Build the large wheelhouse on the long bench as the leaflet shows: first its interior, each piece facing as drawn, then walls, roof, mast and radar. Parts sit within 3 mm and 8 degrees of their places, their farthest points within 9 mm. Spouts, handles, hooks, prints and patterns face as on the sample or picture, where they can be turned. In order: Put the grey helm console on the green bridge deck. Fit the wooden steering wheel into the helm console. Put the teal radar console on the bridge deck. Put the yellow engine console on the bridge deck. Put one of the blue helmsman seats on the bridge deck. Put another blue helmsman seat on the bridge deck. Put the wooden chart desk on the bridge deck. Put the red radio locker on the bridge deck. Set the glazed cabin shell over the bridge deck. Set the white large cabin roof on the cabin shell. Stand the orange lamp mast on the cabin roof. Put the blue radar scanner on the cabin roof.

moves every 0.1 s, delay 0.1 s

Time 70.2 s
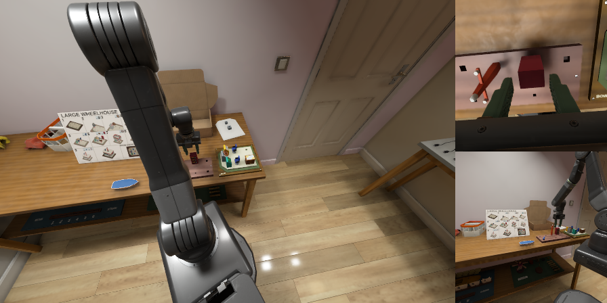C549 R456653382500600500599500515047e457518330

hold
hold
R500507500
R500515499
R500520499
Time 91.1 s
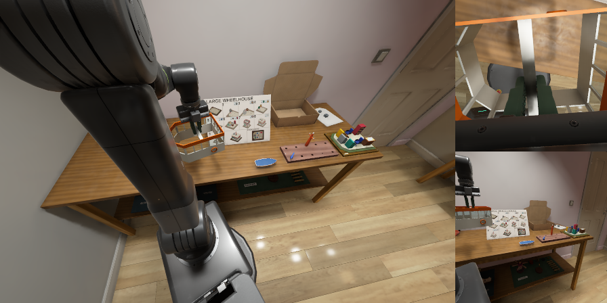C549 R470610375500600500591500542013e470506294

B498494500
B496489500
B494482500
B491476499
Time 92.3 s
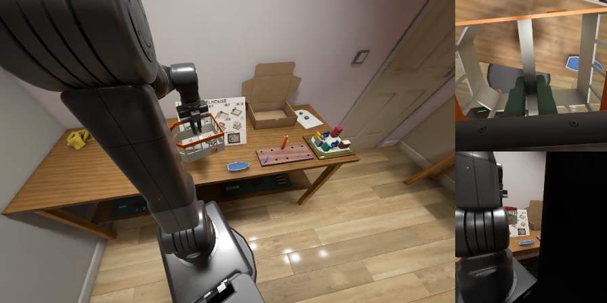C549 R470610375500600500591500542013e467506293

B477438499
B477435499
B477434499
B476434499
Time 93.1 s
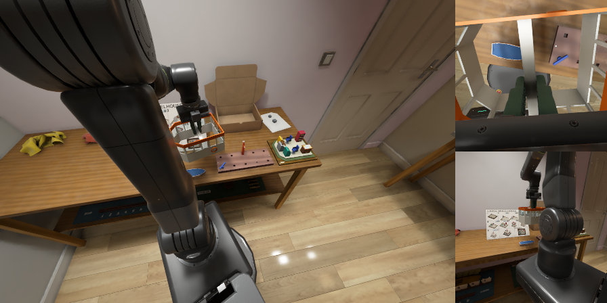C549 R470610375500600500591500542013e466506293

B477437499
B478440499
B479443499
B481446499
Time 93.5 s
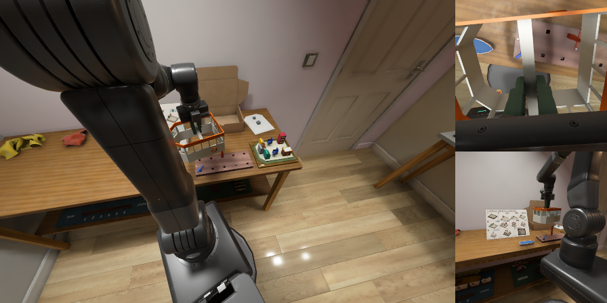C549 R470610375500600500591500542013e470506294

B482449499
B484454499
B485459499
B487464500
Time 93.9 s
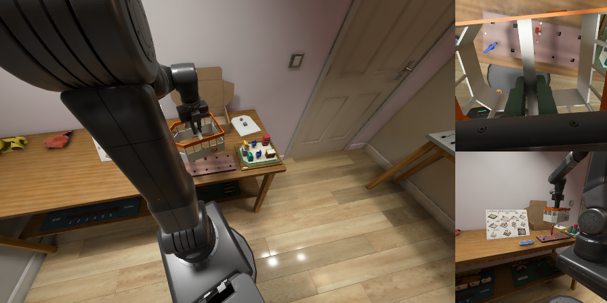C549 R470610375500600500591500542013e468506294

B489469500
B491474500
B493480499
B495486499
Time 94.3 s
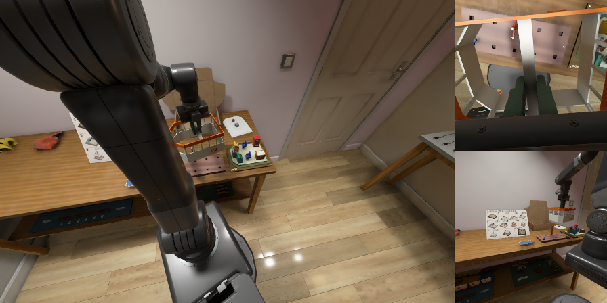C549 R470610375500600500591500542013e470506294

B497492500
hold
hold
R507499502
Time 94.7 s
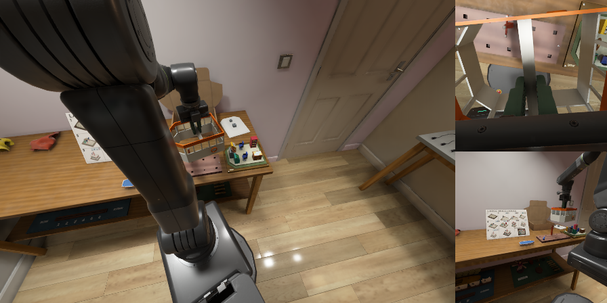C549 R470610375500600500591500542013e470506294

R519500506500501500500
R533502512500503500500
R545505516500505500500
R553508518500506500500
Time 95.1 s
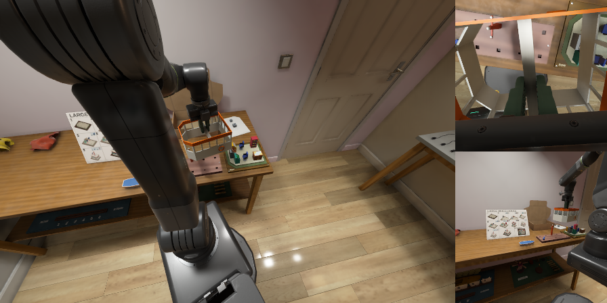C549 R481611379500600500592500540013e471506298

R557509520500507500500
R558509520500508499500
R557510520500508499500
R556511520500508499500
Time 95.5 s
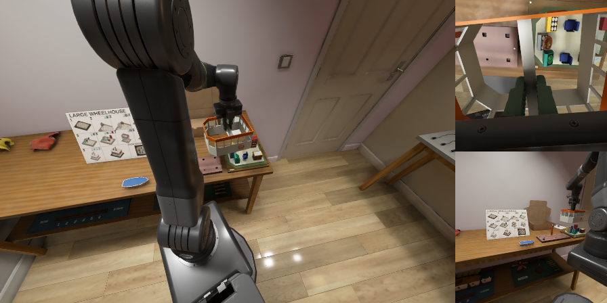C549 R506616388500600500596501529013e477509311

R553513518500507499500
R542516514500506500500
R528517509501504500500
R514513504501502499500
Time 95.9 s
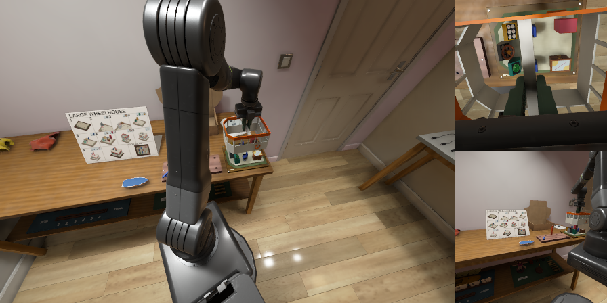C549 R528624395499600500598501519013e488516327

R504507501
hold
R499499499
hold
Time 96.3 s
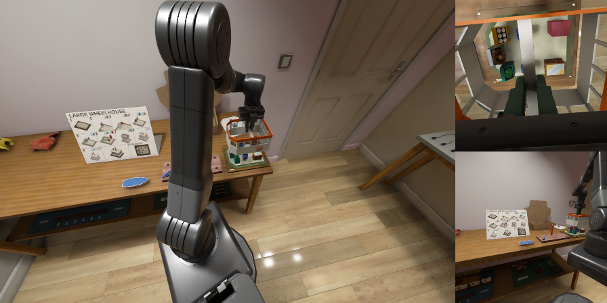C549 R529627396500600500598500518013e489517329

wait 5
R499506498
R499516498
R499525499
R499530499
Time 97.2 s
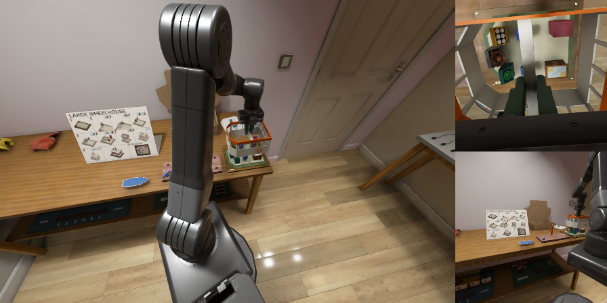C549 R529634396500600500598500518013e490519333

R500531499
R500528499
R499518498
R499508498
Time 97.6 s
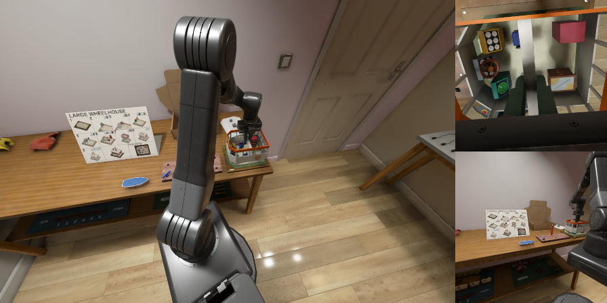C549 R529646395500600500598500518013e492524339

R499502499
hold
R500498499
hold
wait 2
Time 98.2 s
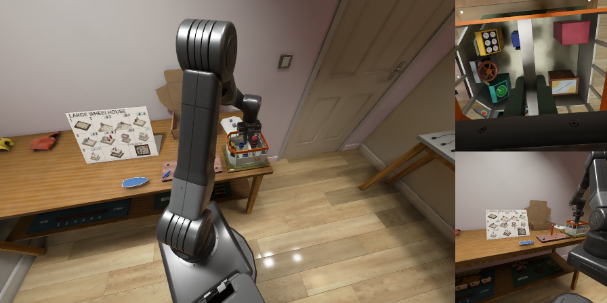C549 R529648395500600500598500518013e493524340

R500501499
R500504499
R500505499
R499504499
R499505498
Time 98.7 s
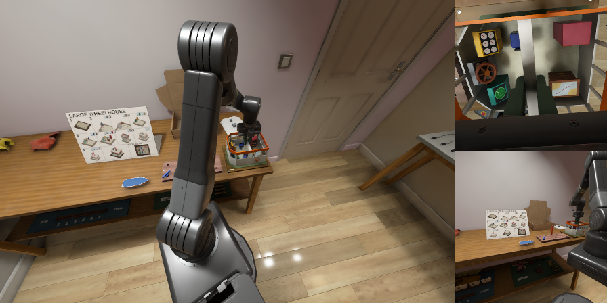C549 R529650396500600500598500518013e493525341

R499506499
R500506499
R499505499
R499506499500500500500
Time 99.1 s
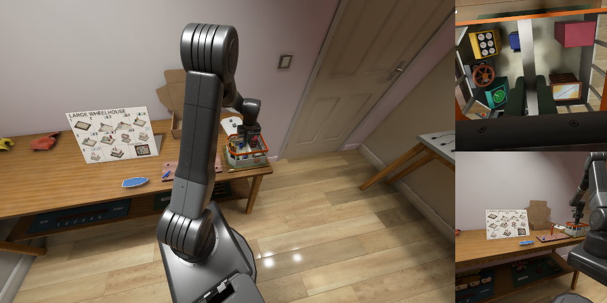C549 R529652396500600500598500518013e494526343

hold
hold
R499502499
R499500499500500500514
hold
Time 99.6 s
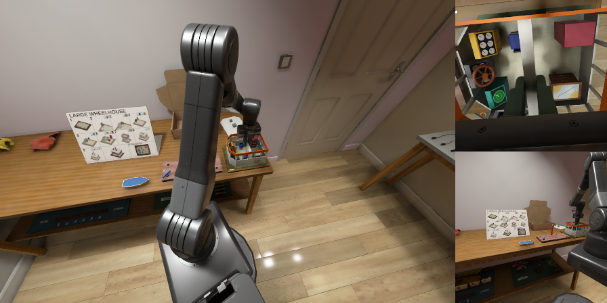C549 R529652396500600500598500518013e494526343

R499499499
hold
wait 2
R499498499
R499491499
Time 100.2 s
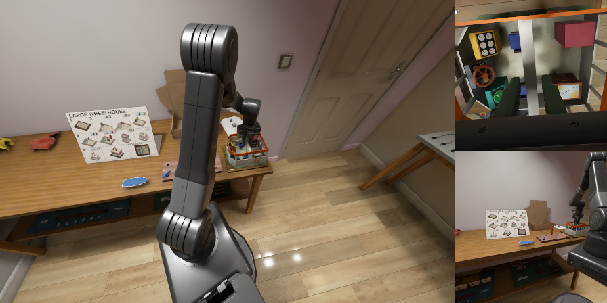C549 R529652396500600500598500518027e493526342

R499482500500501500500
R498471508500506500500
R495466520500512500500
R492480537500521500500
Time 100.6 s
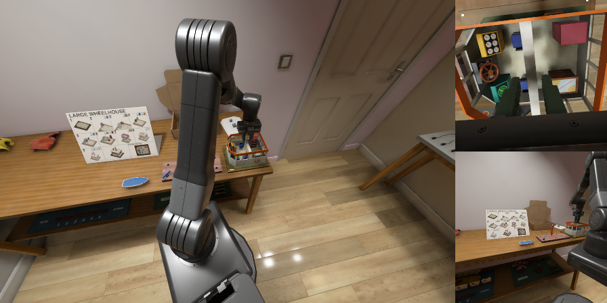C549 R529642399500600500599500512027e491523339

R489499550500529500500
R487512557500533500500
R487514557500533500520
R487515556501533500500
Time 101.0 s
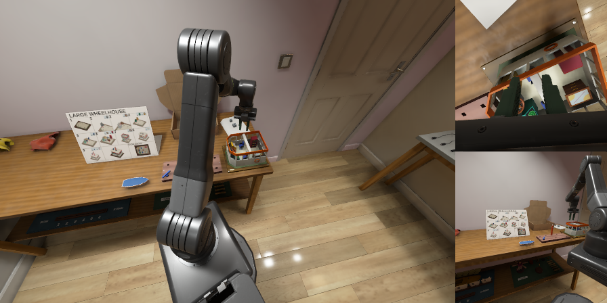C549 R525641418500600499597500474027e490531349

R487515556501533500500
R487515556501533500500
R488516555501533500500
R489521549501530500500
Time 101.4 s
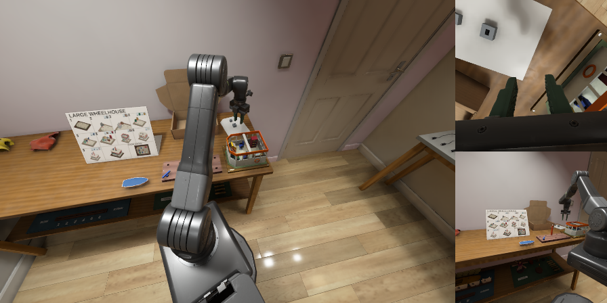C549 R519649446500600499567499426047e488553370

R491527541501525500500
R494528527501516500500
R497526514501508500500
R499517505501504500500
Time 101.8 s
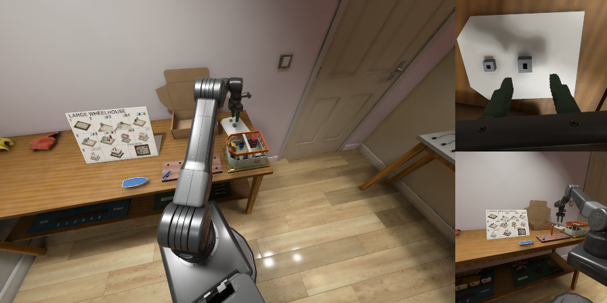C549 R516661462500600499540499408047e487572380

R500509500
R500503499
hold
hold
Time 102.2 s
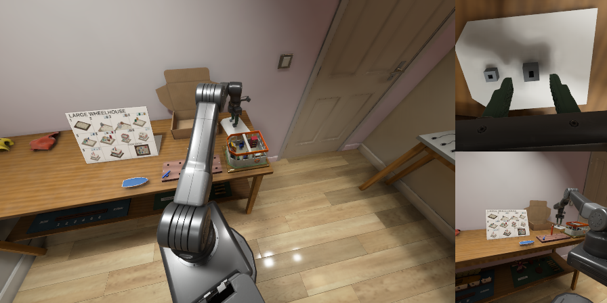C549 R515665463500600500538500407047e487573381

hold
R500506498
R500513498
R500518499
R500518499
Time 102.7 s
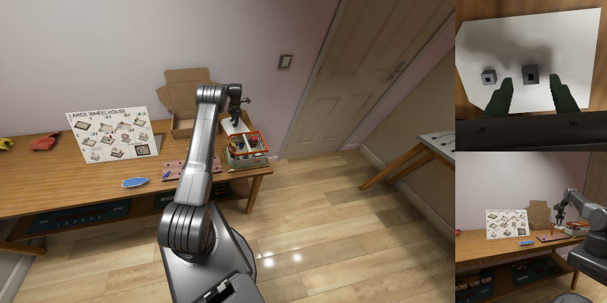C549 R516668463500600500538500407047e487575382

R500514499
R500507499
hold
hold
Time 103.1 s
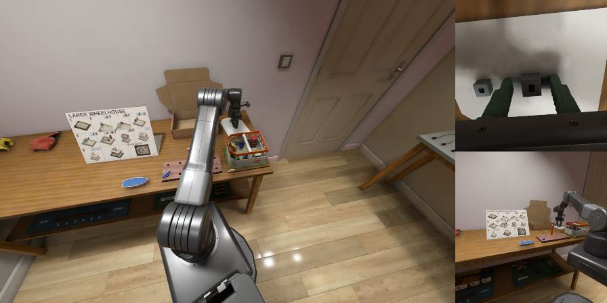C549 R516675463500600500538500407047e487579383

R499499499500500500460
R499499499500500500460
R500499499500500500460
R500499499500500500463
hold
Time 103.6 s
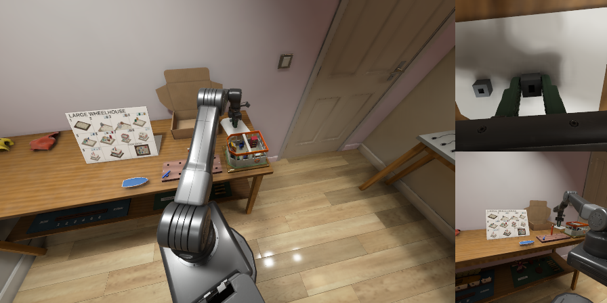C549 R516675463500600500538500407023e487579383

hold
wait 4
R500491498
R500481498
R500466498
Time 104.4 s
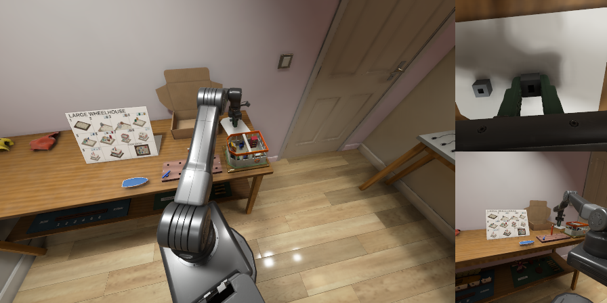C549 R516673463500600500538500407022e487578383

R500455497501499500500
R501448492500496500500
R502447484500492500500
R505454472500484500500
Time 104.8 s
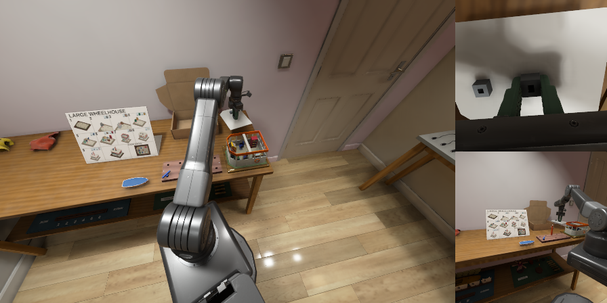C549 R516653461500600500542500409022e487567378

R508463459500477500500
R511476450500472500500
R512486444499468500500
R512492441499467500500
